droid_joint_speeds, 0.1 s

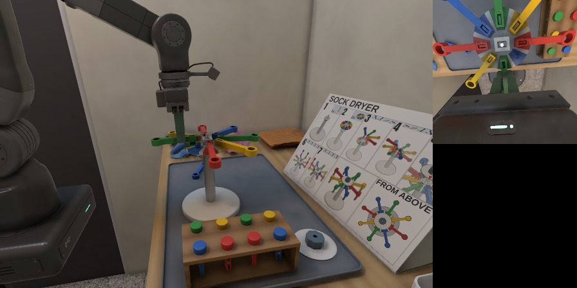R joints -10 19 100 0 61 9, 452 1 215, 0 0 -100, 1 -100 0, 11. Torso joints 473. Base. Camera 461 -539 396, 13 92 -36, 99 -16 -4

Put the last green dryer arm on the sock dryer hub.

[0.00, 0.04, 0.05, 0.00, -0.09, 0.00, 1.00, 0.000, 0.000, 0.000, 0.00]
